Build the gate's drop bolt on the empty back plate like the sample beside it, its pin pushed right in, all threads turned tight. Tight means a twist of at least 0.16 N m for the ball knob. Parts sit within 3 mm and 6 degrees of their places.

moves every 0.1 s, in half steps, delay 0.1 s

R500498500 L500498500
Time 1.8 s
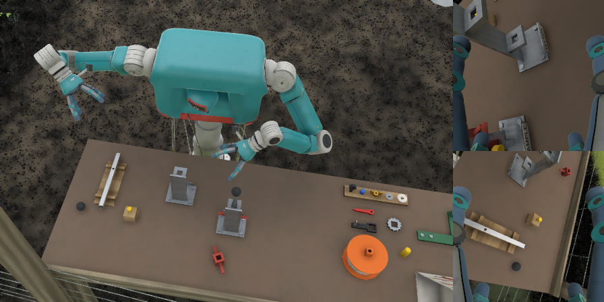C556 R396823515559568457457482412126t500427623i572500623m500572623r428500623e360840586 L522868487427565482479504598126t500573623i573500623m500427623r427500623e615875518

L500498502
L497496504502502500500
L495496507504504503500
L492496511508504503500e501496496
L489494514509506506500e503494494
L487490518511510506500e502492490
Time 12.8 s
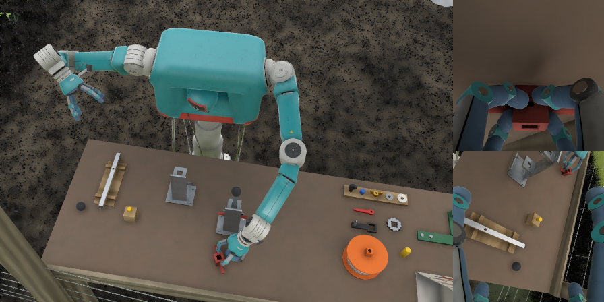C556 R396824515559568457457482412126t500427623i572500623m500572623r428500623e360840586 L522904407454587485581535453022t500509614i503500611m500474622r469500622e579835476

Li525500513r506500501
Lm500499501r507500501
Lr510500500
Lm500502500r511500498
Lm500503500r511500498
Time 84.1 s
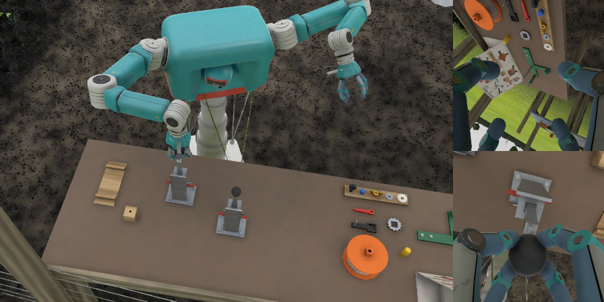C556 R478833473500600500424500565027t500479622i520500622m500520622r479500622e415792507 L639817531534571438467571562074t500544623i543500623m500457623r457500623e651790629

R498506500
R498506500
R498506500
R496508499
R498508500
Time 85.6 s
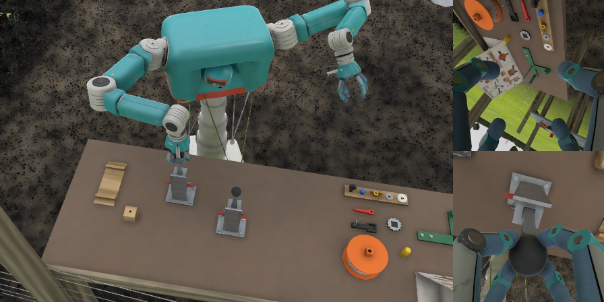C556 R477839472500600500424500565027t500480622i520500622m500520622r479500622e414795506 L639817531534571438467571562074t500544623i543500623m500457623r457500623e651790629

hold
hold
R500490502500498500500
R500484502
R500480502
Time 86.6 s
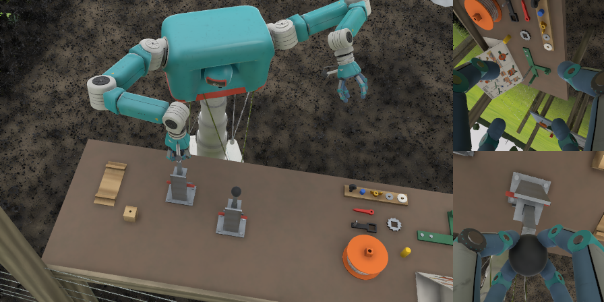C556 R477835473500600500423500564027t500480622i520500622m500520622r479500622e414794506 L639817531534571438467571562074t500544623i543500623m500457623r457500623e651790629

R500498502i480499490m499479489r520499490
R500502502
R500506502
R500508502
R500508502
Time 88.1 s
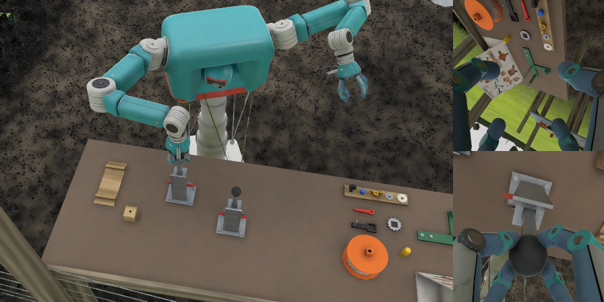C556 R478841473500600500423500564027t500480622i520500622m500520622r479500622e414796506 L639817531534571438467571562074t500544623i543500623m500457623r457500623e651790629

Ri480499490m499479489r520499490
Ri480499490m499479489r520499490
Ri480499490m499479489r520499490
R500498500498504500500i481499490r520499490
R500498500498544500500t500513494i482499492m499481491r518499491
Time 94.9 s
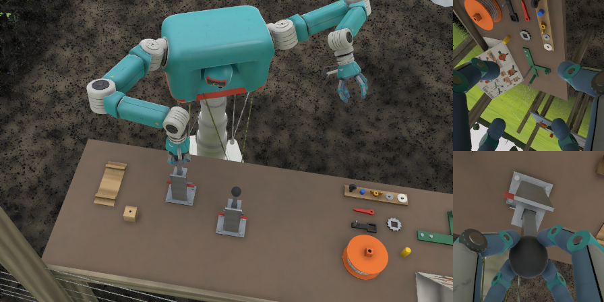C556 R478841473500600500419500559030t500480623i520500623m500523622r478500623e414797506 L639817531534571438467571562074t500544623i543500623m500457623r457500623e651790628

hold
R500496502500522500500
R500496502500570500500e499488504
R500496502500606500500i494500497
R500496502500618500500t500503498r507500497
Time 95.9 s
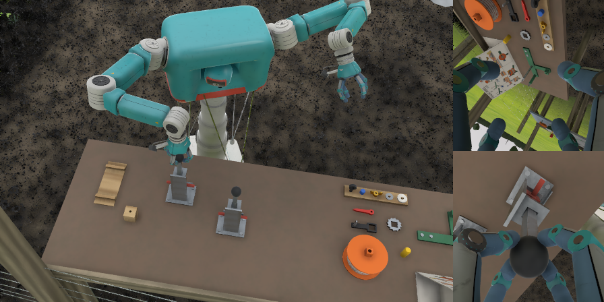C556 R477841473500600500548500588029t500480622i521500623m500522622r479500622e414794507 L639817531534571438467571562074t500544623i543500623m500457623r457500623e651790628

R502494500500620500500t500511495
R500494500500622500500e503482505
R500494500500622500500t500510496i483500492m500484493r516500492
R500494500500620500500t500509496i484501492m500485493r515501493
R500494498500620500500i484501493m500486494
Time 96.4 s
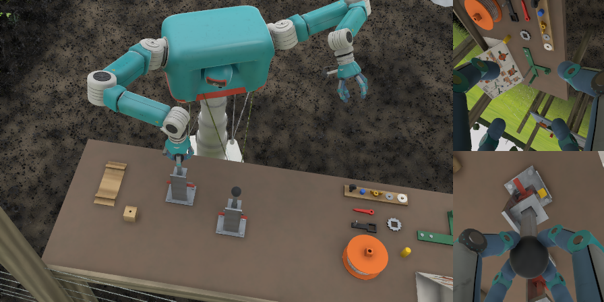C556 R477842473500600500600500495028t500481622i520500622m500522622r480500622e414790508 L639817531534571438467571562074t500544623i543500623m500457623r457500623e651790628

R500494498498620500500t500508496i485501493r514501494e503484505
R500494498498622500500m500487494r513501494
R500494498500622498500t500508497i486501494m500487495
R500494498500622498500i486501494m500488495e501484506
R500494498500620500500
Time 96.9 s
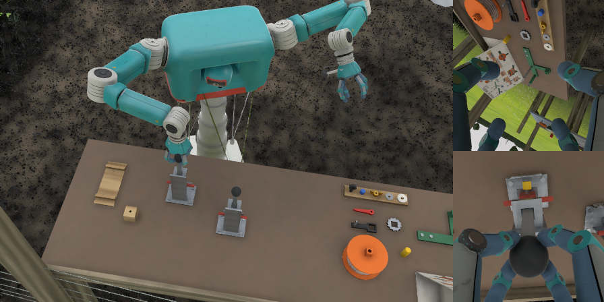C556 R478842473500600500540500408028t500480622i520500622m500521622r479500622e414787509 L639817531534571438467571562074t500544623i543500623m500457623r457500623e651790628

R500496498500620500500
R498496498500622500500t500507497i487501494m500489495r511501495e503482507
R498496498500622500500t500506497i489501495m500490496r511501496
R498496498500620500500i489501495m500491496r510501496
R498496500500620500500t500506498r510501496
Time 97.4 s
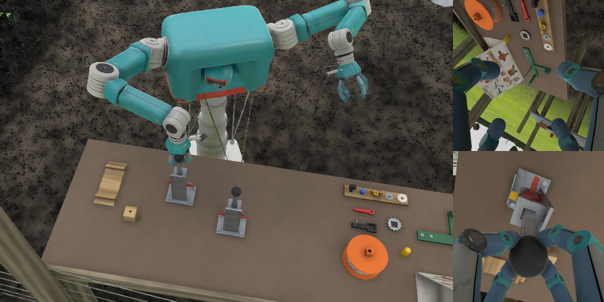C556 R478842473500600500435500424028t500480622i520500623m500522622r479500622e415783510 L639817531534571438467571562074t500544623i543500623m500457623r457500623e651790628

R498496500500622500500t500503499i494500498m500495498r506500498e507480507
R500496500500622500500t500501500i499500500m500499500r501500500
R500496500500576502500t500499500i501500500m500501500r499500500
R500496500500482500500t500497500i503500500m500502500r498500500
R500496500498410500500t500496500i504500500m500503500r497500500
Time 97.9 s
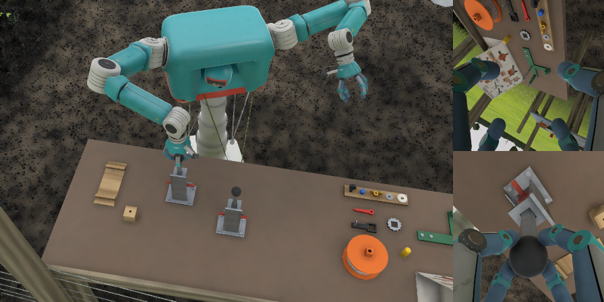C556 R478841473500600500400500499031t500479623i522500623m500523623r477500623e417779511 L639817531534571438467571562074t500544623i543500623m500457623r457500623e651790628

R498498502498384500500t500494500i507500500m500506500r494500500e495514495
R498498502500380502500t500494500m500506500r494500499
R500498502500378500500i505500500m500504500r496500500
R500498502500378500500e497514495
R498498502500380500500
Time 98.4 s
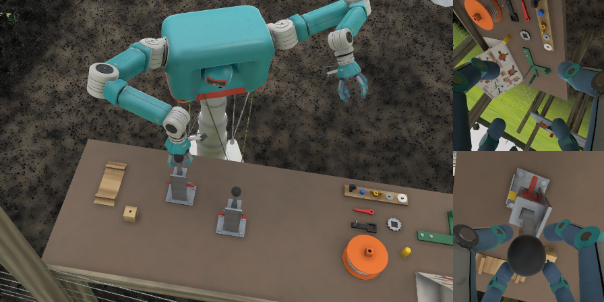C556 R478841472500600500453500412045t500471623i529500623m500529623r471500623e415783510 L639817531534571438467571562074t500544623i543500623m500457623r457500623e651790628

R500496502498380500500
R500498502498380500500e497512495
R500498502500380502500
R500498500500380502500
R500498500500380500500
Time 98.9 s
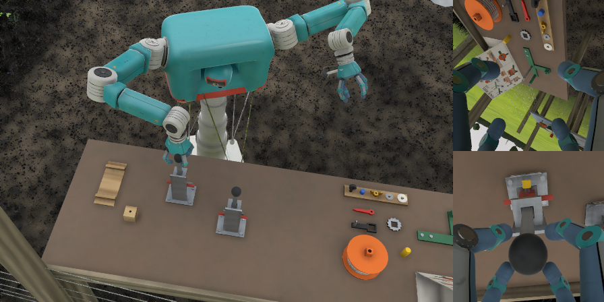C556 R478841473500600500558500419045t500471623i529500623m500530623r470500623e414786509 L639817531534571438467571562074t500544623i543500623m500457623r457500623e651790628

R500498502500380500500e498510498
R500496502500378500500
R500496502500378500500
R500498502500380500500e499512496
R500498500498380500500
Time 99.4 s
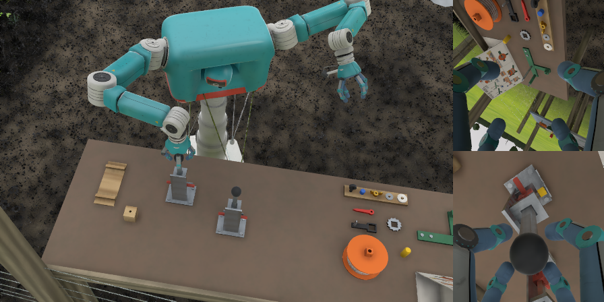C556 R478841473500600500599500517045t500471623i529500623m500530623r470500623e414790508 L639817531534571438467571562074t500544623i543500623m500457623r457500623e651791628

R500498502498380500500
R500498502500380500500e498510498
R500498502500380502500
R500496502498380500500
R500496502498378500500t500504500i495500500m500496500r505500500e498510498
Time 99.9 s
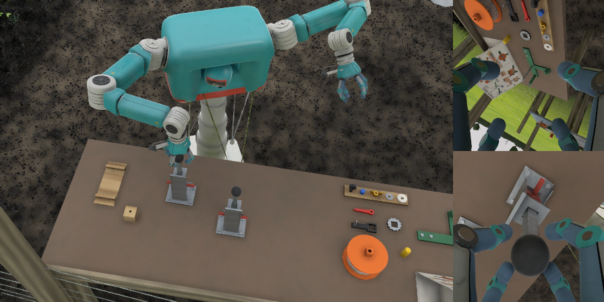C556 R478841473500600500529500596045t500471623i529500623m500530623r470500623e414793507 L639817531534571438467571562074t500544623i543500623m500457623r457500623e651790628

R498498500500378500500
R500498500500380500500m500496500r505500500
R500498502498380500500t500504500i495500500m500496500r505500500e498510498
R500496502498402500500m500496500r504500500
R500496502500448500500t500502500i496500499m500496499r504500499
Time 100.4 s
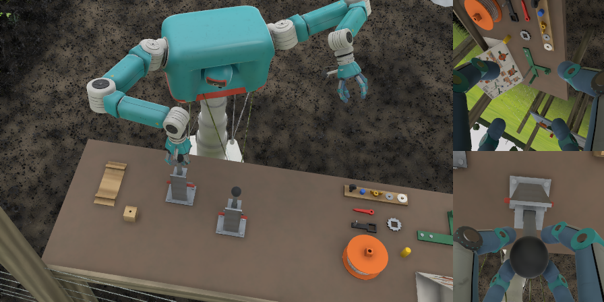C556 R478841472500600500428501569036t500476623i524500623m500525623r476500623e413797506 L639817530534571438467571562074t500544623i543500623m500457623r457500623e651790628

Rt500511496i482500492m500482493r518500492
Rt500519489i471500482m500471483r530500482
Rt500519490i471500482m500470483r530500482
R500496500500524500500t500511495i480500490m500480490r521500489
R500494500500570500500t500509495i482500491m500482491r519500490
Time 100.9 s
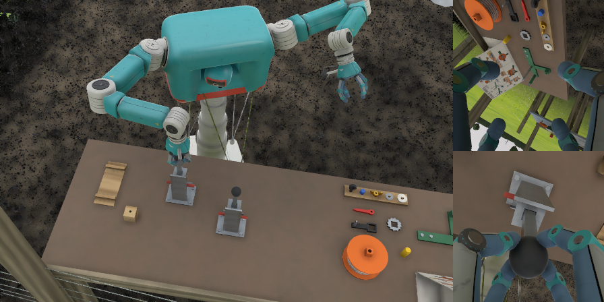C556 R478842473500600500420500560027t500481621i520500622m500521622r479500622e414797506 L639817531534571438467571562074t500544623i543500623m500457623r457500623e651790628

R500494500500604500500t500510495i481500490m500481490r520500489e499486504
R500496500500618500500t500511495i480500490m500479490r521500489
R500496502498620500500t500513494i478500488m500477488r524500487
R500496502500622500500i477500488
R500496500500622500500e501484504
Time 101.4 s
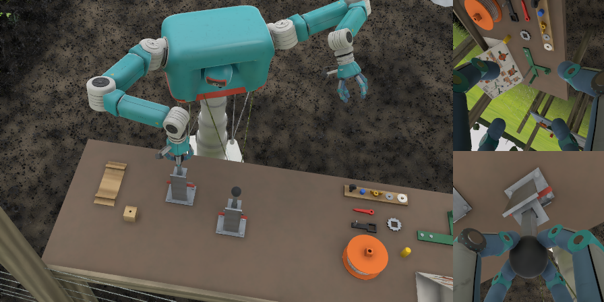C556 R477842473500600500505500600028t500480621i520500622m500521622r479500622e413795506 L639817531534571438467571562074t500544623i543500623m500457623r457500623e651790629

R500496500500620500500i478500488m500478488r523500487
R500496500500620500500
R500496500500622500500t500511494i479500489m500479489r522500488e501486504
R500496500500622500500
R500496500500620500500t500511495i480500490r521500489
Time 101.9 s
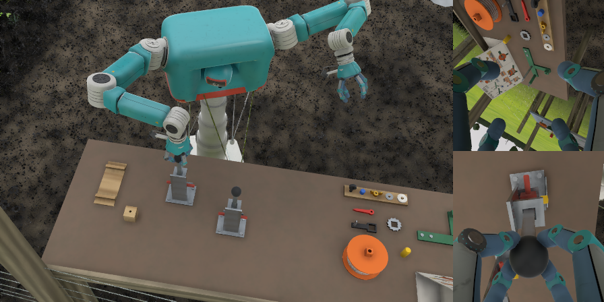C556 R477842473500600500592500539028t500480621i520500622m500521622r479500622e414792507 L639817531534571438467571562074t500544623i543500623m500457623r457500623e651790629

R500496498500620498500e501486504
R500496498500622500500t500512494i478500488m500478488r523500488
R500496498500622500500
R500496498500620500500e503482507
R500496498498620500500
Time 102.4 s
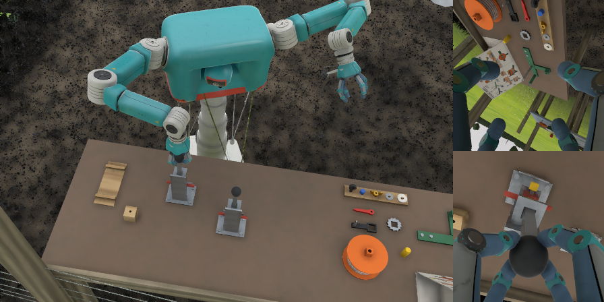C556 R478842473500600501575500434028t500480621i520500622m500521622r480500622e414789508 L639817531534571438467571562074t500544623i543500623m500457623r457500623e651790629

R500496498498622500500
R498496498500622500500
R498496498500620500500
R498496498500620500500e503482507
R498496498498622500500
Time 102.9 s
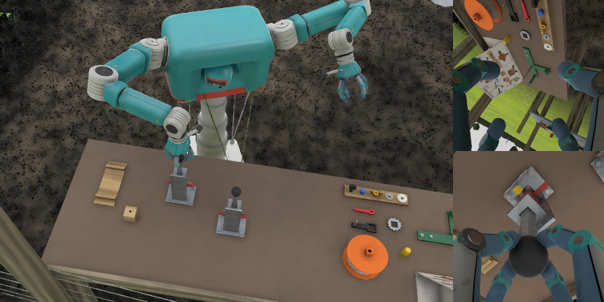C556 R478842473500600500475500403028t500480621i520500622m500521622r479500622e415785509 L639817531534571438467571562074t500544623i543500623m500457623r457500623e651790628

R498496498498622500500
R498496500500620500500e505482507
R498496500500620500500t500507497i488500495m500488495r513500494
R500496500500622500500t500501500i499500500m500499500r501500500
R500496500500576500500t500499500i501500500m500501500r499500500
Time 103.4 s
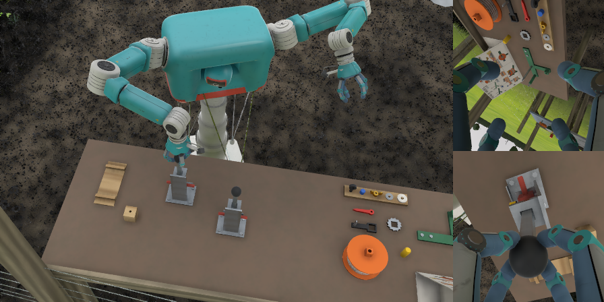C556 R478842473500600500402500480028t500480621i520500622m500522622r479500622e416780511 L639817531534571438467571562074t500544623i543500623m500457623r457500623e651790628

R500496500500482500500t500497500i502500500m500502500r498500500
R500498502498410500500t500496500i503500500m500503500r497500500e496508497
R498498502498384500500t500495500i506500500m500504500r495500500
R498498502500380500500t500494501i506500500m500505500r494500500
R498498500500380500500r496500500e497516493
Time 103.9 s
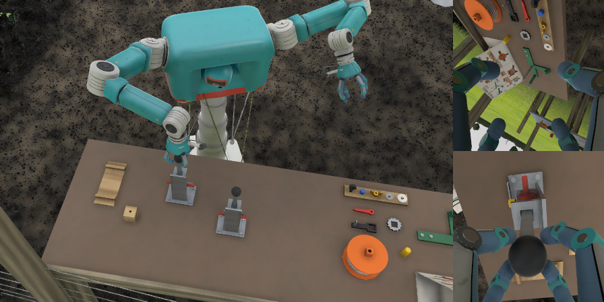C556 R478842473500600500419500441038t500475622i525500622m500526623r474500623e416781511 L639817531534571438467571562074t500544623i543500623m500457623r457500623e651790628

R500498500500380500500i503500500
R500498502500380500500
R500498502498378500500e497512495
R500496502498378500500t500499500
R500496502500380500500
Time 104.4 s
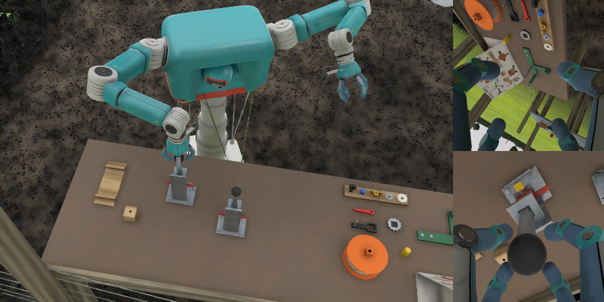C556 R478842472501600500518499402045t500471623i529500623m500529623r471500623e415785509 L639817531534571438467571562074t500544623i543500623m500457623r457500623e651790629

R500498502500380502500
R500498500498380502500e501510496
R500498502500380500500
R500496502500380500500
R500498502500380500500e496512497
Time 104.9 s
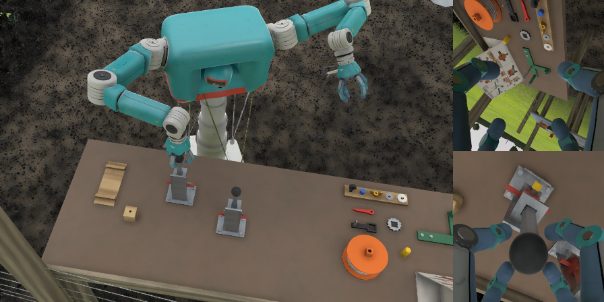C556 R478842473500600500596500472046t500470623i529500623m500529623r471500623e414789508 L639817531534571438467571562074t500544623i543500623m500457623r457500623e651790629

R500498500498380500500
R500498502498378500500
R500498502500378502500e501510496
R500498502500380502500
R500496502500380500500
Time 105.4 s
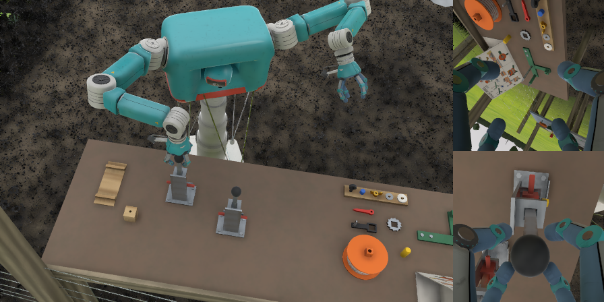C556 R477842472500600500567500574046t500470623i529500623m500529623r471500623e414793507 L639817531534571438467571562074t500544623i543500623m500457623r457500623e651790629

R500496502500380500500e498510498
R500498500498380500500t500504500i496500500m500496500r504500500
R500498500498380500500
R500498502500380500500r504500500e498512498
R498496502500380500500t500504500i496500500m500496500r505500500
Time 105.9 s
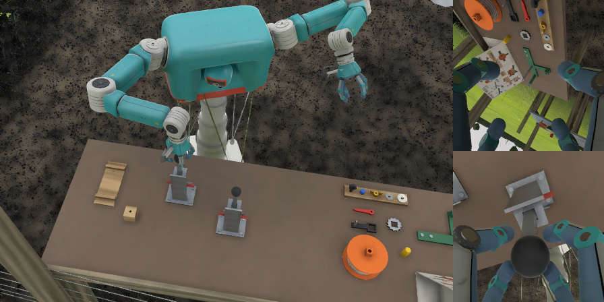C556 R478842472500600500464500593040t500474623i526500623m500527623r474500623e414796506 L639817531534571438467571562074t500544623i543500623m500457623r457500623e651790629

R500496502500402500500t500504500m500496500
R500498502500448500500i497500500
Rt500506498i491500497m500490497r510500496
R498498500498498500500t500515493i478500489m500477489r523500488
Rt500518490i474500485m500473484r528500484
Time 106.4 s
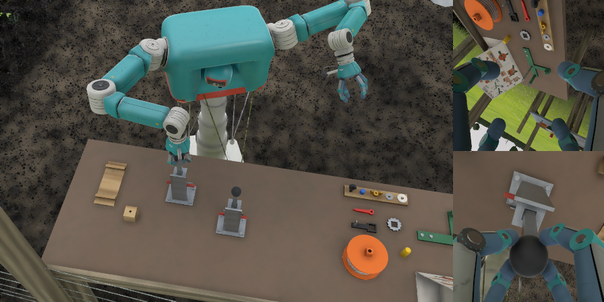C556 R478842473500600500419500559030t500479622i522500622m500523623r478500623e414798506 L639817531534571438467571562074t500544623i543500623m500457623r457500623e651790629

R500496500t500510496i484500493m500483492r518500492
R500494500500524500500t500511495i483500492m500481491r519500491e502490502
R500494500500570500500t500512494i480500490m500479489r522500489
R500496500500606500500t500511495i483500492m500481491r519500491
R500496500500618500500t500512494i481500490m500480490r521500489e499486504
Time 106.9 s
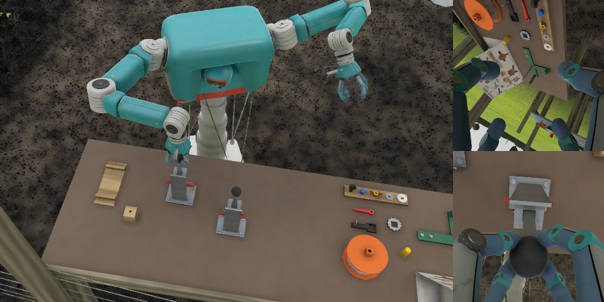C556 R478842473500600500443500582028t500480622i520500622m500521622r479500622e414797506 L639817531534571438467571562074t500544623i543500623m500457623r457500623e651791628

R500496500500620500500t500511494i481500491r520500490
R500496500500620500500
R500496500500620498500
R500496500500622498500e499488504
R500496500500622500500t500512494i480500490m500479489r521500489
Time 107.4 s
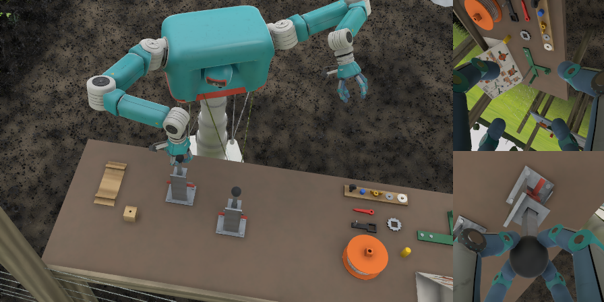C556 R477842473500600500548500588028t500480621i520500622m500521622r479500622e413794507 L639817531534571438467571562074t500544623i543500623m500457623r457500623e651790628

R500496500500620500500i479500489m500478488r522500488e504486503
R500496500500620500500t500513494
R500496500500620500500e503484505
R500496498500620500500
R500496498500622500500
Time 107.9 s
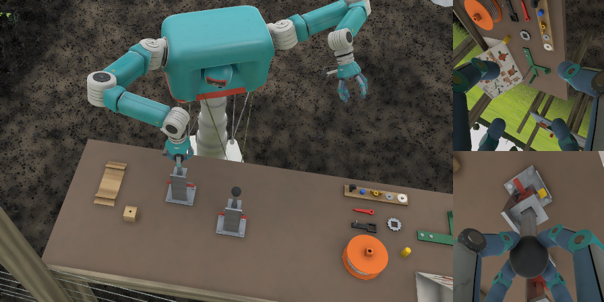C556 R477842473500600500600500496027t500480621i520500622m500521622r480500622e414791508 L639817531534571438467571562074t500544623i543500623m500457623r457500623e651790628

R500496498500622500500e501486504
R500496498500620500500
R500496498498620500500t500512494i480500489m500479489r521500489
R500496498498622500500e501484506
R500496498500622500500
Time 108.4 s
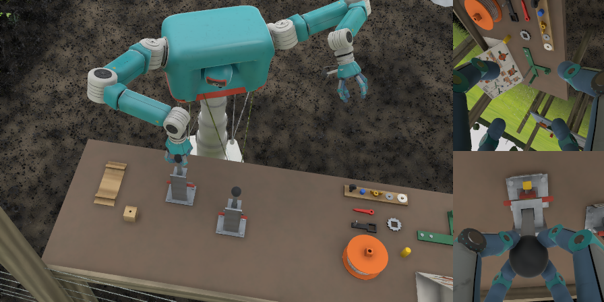C556 R478842473500600500540500408027t500480621i520500621m500521622r479500622e414787509 L639817531534571438467571562074t500544623i543500623m500457623r457500623e651790628

R498496498500620500500
R498496498500620500500e503482507
R498496498500622500500
R498496498498622500500
R498496500498620500500
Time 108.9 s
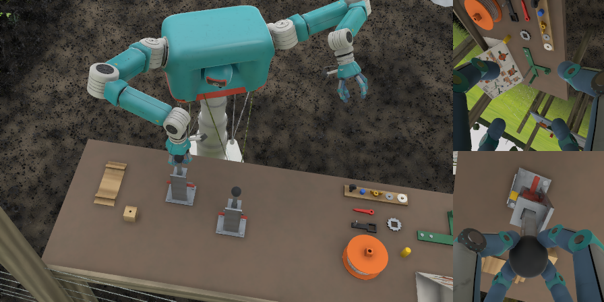C556 R478842473500600500435500424027t500480621i520500621m500521622r479500622e416783510 L639817531534571438467571562074t500544623i543500623m500457623r457500623e651790629

R498496500500620500500t500507497i488500495m500488495r513500495e505482507
R500496500500620500500t500501500i499500500m500499500r501500500
R500496500500576500500t500499500i501500500m500501500r499500500
R500496500500484500500t500497500i502500500m500502500r498500500
R500498500498410500500t500496499i503500499m500503499r497500499e496510497
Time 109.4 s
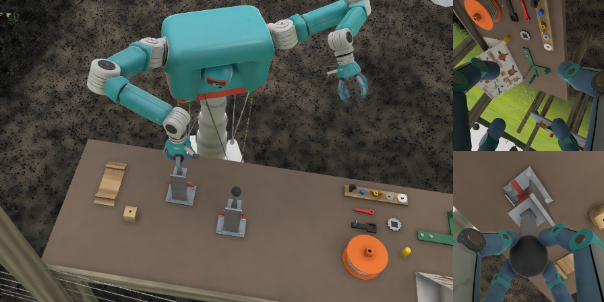C556 R478842473500600500400500499031t500479622i522500622m500523623r477500623e416780511 L639817531534571438467571562074t500544623i543500623m500457623r457500623e651790629

R500498500498382500500t500495500i505500500m500504500r495500500
R498498502500380500500t500495501i506500501m500505500r495500500
R498498502500380500500t500496501r495500500e495514495
R500498502500380500500t500497501i504500501m500503501r497500501
R500496502500380500500
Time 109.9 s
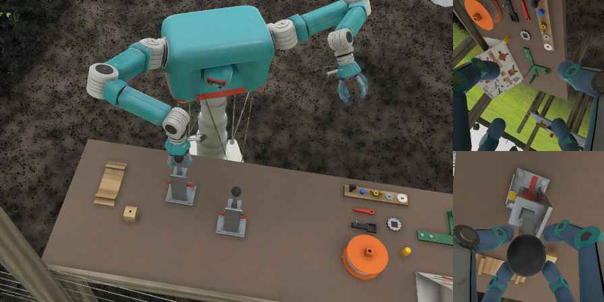C556 R477842472500600500453500412043t500472622i528500623m500528622r471500623e415783510 L639817530534571438467571562074t500544623i543500623m500457623r457500623e651790628

R500498502500380500500e497514495
R500498502498378500500
R500498502498378500500t500499500
R500498502500380502500e499512496
R500498500500380502500
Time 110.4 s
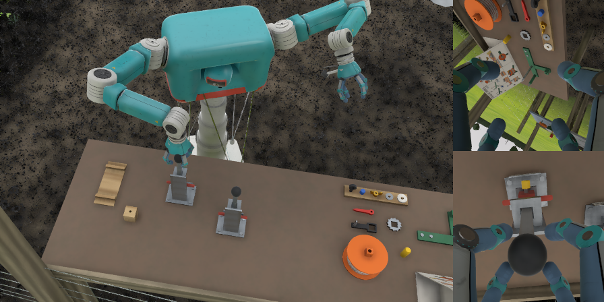C556 R477842473500600500559499419045t500471623i529500623m500530623r470500623e414788509 L639817531534571438467571562074t500544623i543500623m500457623r457500623e651790628

R500496500500380500500
R500498502500380500500e496512497
R500498502498380500500
R500496502498380500500
R500498502500380500500e498510498
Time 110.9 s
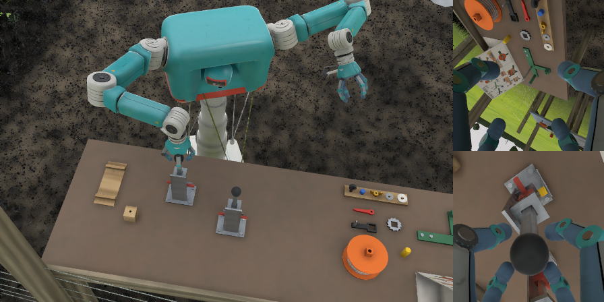C556 R478842472500600500599500516046t500470623i529500623m500530623r470500623e414791508 L639817531534571438467571562074t500544623i543500623m500457623r457500623e651790629

R500498502500378502500
R500496500500378502500
R500498500500380500500e498510498
R500498502500380500500
R498498502498380500500t500504500i496500500m500495500r506500500
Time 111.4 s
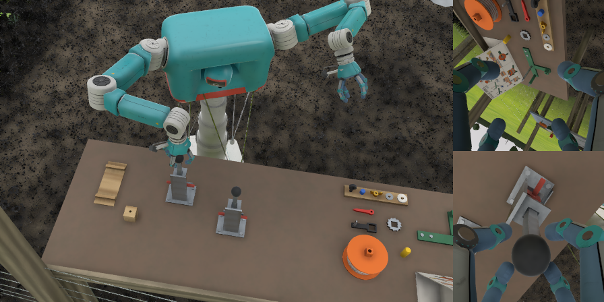C556 R478842472500600500529500596046t500470623i529500623m500530623r470500623e414794507 L639817531534571438467571562074t500544623i543500623m500457623r457500623e651791628

R500496502498380500500
R500496502500380500500t500504501m500495500r506500500e498510498
R500498502500378500500t500504501i496500501m500495500r505500500
R500498502500402500500t500504500i496500500
R500498502500448500500t500507497i490500497m500490496r511500496
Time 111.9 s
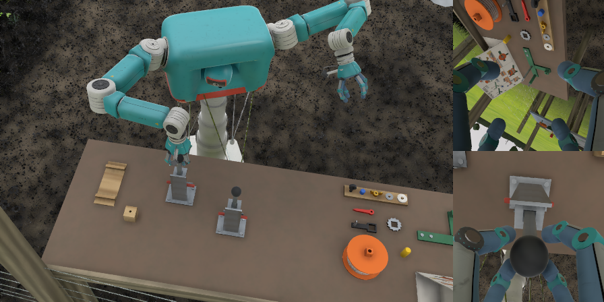C556 R478842473500600500428500569035t500475624i525500623m500524623r477500624e413797506 L639817531534571438467571562074t500544623i543500623m500457623r457500623e651790628

Rt500516492i478500489m500478489r523500488
Rt500501500i499500500m500499500r501500500
Rt500498501r501500500
R498494500498520500500t500502499i494500498m500493497r508500497e502488502
R498498500500562500500t500508496i486500494m500485493r516500493
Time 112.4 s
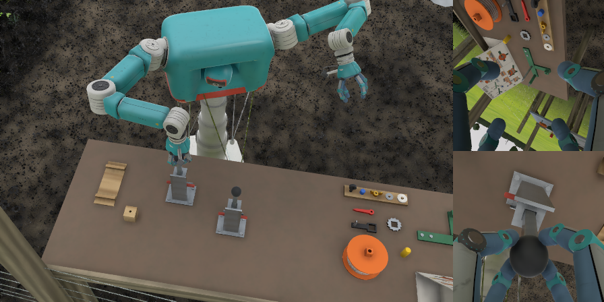C556 R478842473500600500420500560031t500478623i522500623m500523623r478500624e413798505 L639817531534571438467571562074t500544623i543500623m500457623r457500623e651790629

R500498500500594500500t500507497i488500495m500487494r514500494
R500496500500606500500t500505498i492500497m500491496r511500495
R500496500500608500500t500506498i490500496m500488496r514500494e502488502
R500496500500608500500t500507497i488500495m500487495r515500493
R500496500500608500500m500486494r516500493
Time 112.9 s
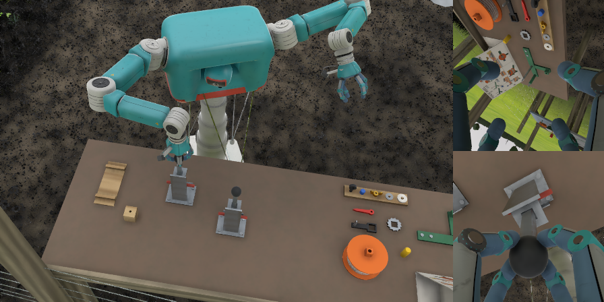C556 R477842473500600500495500600028t500480622i520500622m500521623r479500623e413796506 L639817531534571438467571562074t500544623i543500623m500457623r457500623e651790628

R500496500500608498500m500487494r514500493e499488504
R500496500500608498500i489500495m500488495r513500494
R502496500500608500500t500506498i490500496
R502496498500608500500m500489496
R500496498500608500500t500505498r512500495e501486504
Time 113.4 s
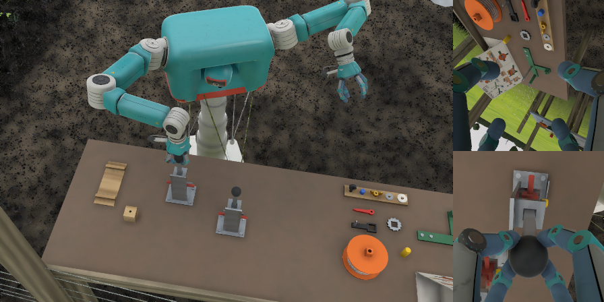C556 R477842473500600500581500559028t500480622i520500622m500521623r479500623e413793507 L639817531534571438467571562074t500544623i543500623m500457623r457500623e651790628

R500496500500608500500i491500496m500490496
R500496498500608500500r511500495
R500496498500600500500t500509496i486500493m500485493r516500492
R500496498498586500500t500514493i478500488m500477488r524500487e501486504
R500496498498574500500t500515492i477500487m500476487r525500486
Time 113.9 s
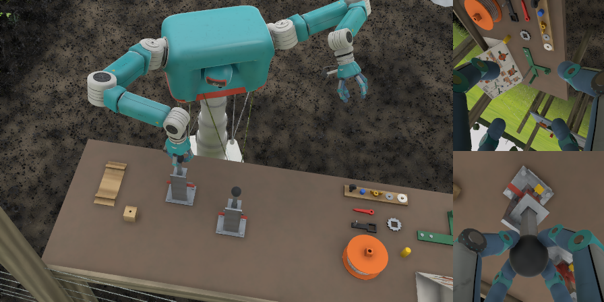C556 R477842473500600500595500468027t500480622i520500622m500521623r480500623e414790508 L639817531534571438467571562074t500544623i543500623m500457623r457500623e651790628

R500496498500568498500t500515492i476500487r525500486
R500496498500560498500
R501496496500544500500t500516492m500477487
R500498500500480500500
hold
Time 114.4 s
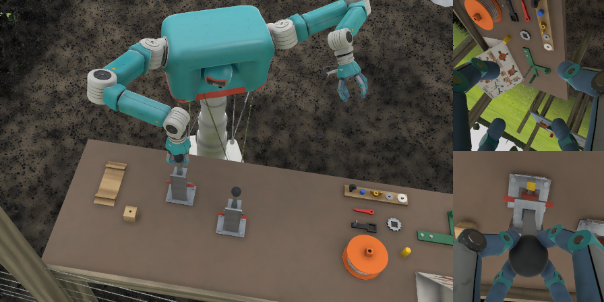C556 R477842473500600500570501429026t500480622i520500622m500520622r480500622e414789508 L639817531534571438467571562074t500544623i543500623m500457623r457500623e651790629

Rr525500485
hold
hold
R500498500500506500500
R500498500500514500500
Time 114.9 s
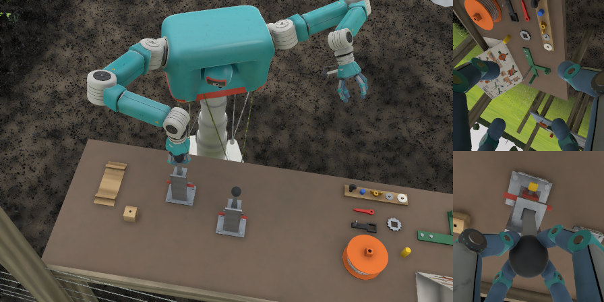C556 R477843473500600500579500439026t500480622i520500622m500520622r480500622e414789508 L639817531534571438467571562074t500544623i543500623m500457623r457500623e651790629

R500498500500518500500
R500498500500520500500
R500498500500520500500
R500498500500520500500
R500498498500520500500
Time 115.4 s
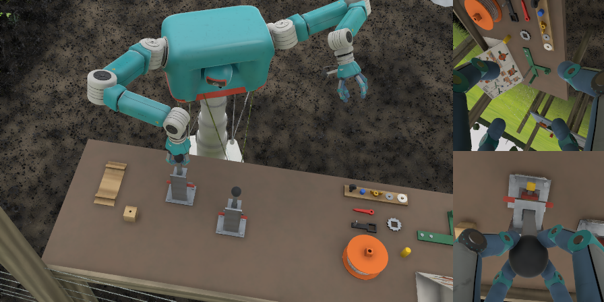C556 R477843473500600501568501426026t500480622i520500622m500520622r480500622e414789508 L639817531534571438467571562074t500544623i543500623m500457623r457500623e651790629

R500498498500518500500
R500498500500496500500
hold
hold
Ri477499487r525499486
